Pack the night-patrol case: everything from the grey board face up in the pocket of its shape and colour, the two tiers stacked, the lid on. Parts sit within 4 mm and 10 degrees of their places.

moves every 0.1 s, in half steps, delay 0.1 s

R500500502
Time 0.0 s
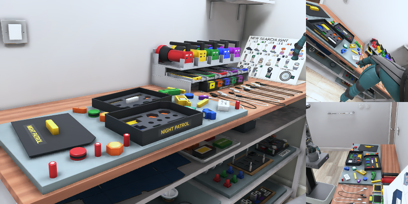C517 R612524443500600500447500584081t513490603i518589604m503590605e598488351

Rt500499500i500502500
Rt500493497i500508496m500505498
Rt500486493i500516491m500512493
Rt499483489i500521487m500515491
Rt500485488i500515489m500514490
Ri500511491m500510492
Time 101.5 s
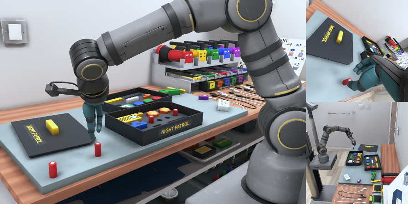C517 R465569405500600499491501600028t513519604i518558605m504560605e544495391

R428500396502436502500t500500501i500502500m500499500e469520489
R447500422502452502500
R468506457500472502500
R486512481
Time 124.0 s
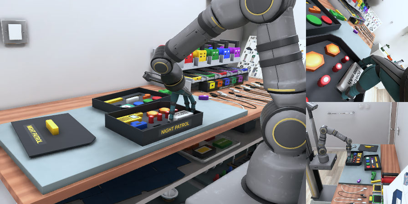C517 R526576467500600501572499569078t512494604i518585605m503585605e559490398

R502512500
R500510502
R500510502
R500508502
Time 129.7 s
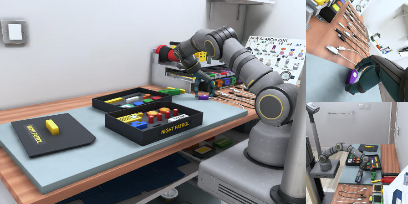C517 R560580548503599485598500520047t513509605i518569606m503569605e555518474

Rt500504500i500495500m500495500
Rt500504500i500495500m500495500
R500498500t500499500i500495500m500499500
R496484498498494500500t500502499i500498499m500499499
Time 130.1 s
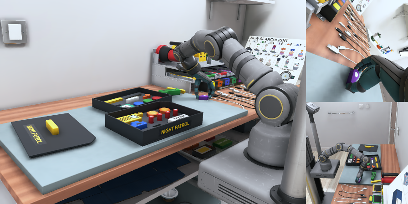C517 R560581548503599485598500520041t513512605i518565606m503564606e555518474

R488468495498486500500t500508499i500496499m500498499
R471444487500466500500t501515498i500493499m500496499
R454430476500444500500t501515498
R437440466500424500500t501515498i500491499m500494499
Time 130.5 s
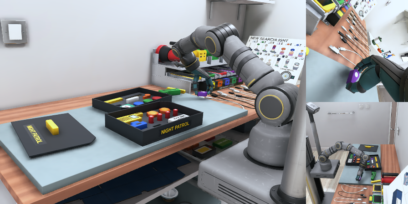C517 R557575547505599485595500531039t513513604i518564605m503564605e555515472

R426462460500410500500i500490498
R420486457500404500500m500493499
R418496455500402502500
R420498455500402502500
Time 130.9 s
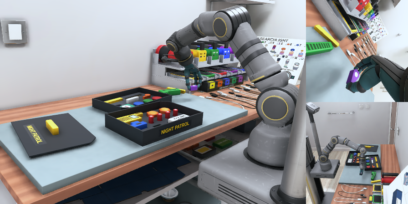C517 R544569540512599489566500575038t513513605i518563605m503564605e557503458

R420498457500402502500
R420498457500402500500
R418500457500402500500
R420500457500402500500
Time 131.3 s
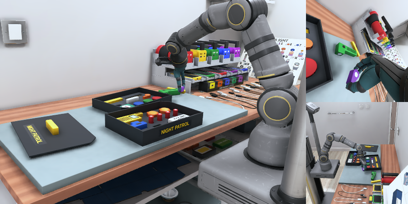C517 R530569533516599498512500599038t513513605i518563605m503563606e564495448

R420500457500402502500
R422498457500402502500
R422498457500400502500
R422498459500402502500
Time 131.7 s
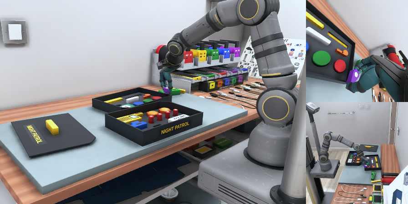C517 R516569525514599507454500589038t513513605i518563605m503563606e570492445

R422500459498402500500
R422500461498402500500
R422500459498400502500
R420498459498400502500
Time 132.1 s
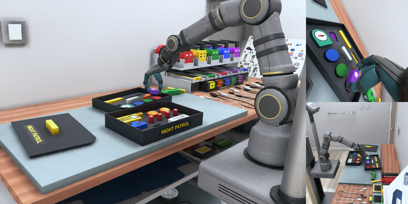C517 R502569518509599514412501548038t513513605i518563605m503563606e573492449

R420498459498400502500
R420498459498400502500
R420498461496400502500
R422498461496400502500
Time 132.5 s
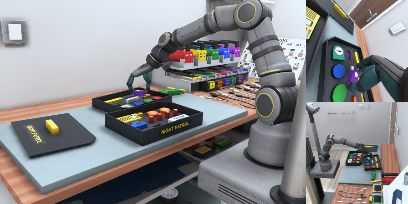C517 R488569510499599516400501490038t513513605i518563605m503563606e573497460

R422500461498402502500
R430512464500410502500
R437524468500422502500
R456536478500444500500
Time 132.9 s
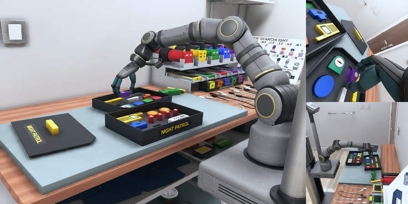C517 R475570503490599512422500438038t513513605i518563605m503563606e564510472

R473538486500466500500
R490528495500484500500
hold
hold
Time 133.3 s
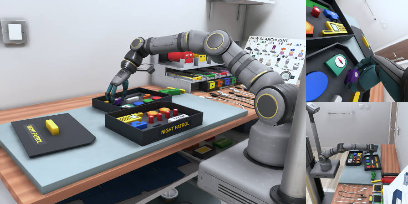C517 R470576501488599510437500423038t513513605i518563605m503563606e555521476

hold
hold
R500498498504500502500
R499500494506500503500
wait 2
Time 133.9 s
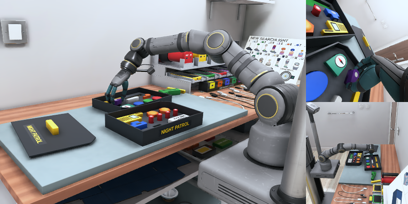C517 R469576501487599511437501422038t513513605i518563605m503563606e555520476

R500502500
R500508502
R500512500
R500512502
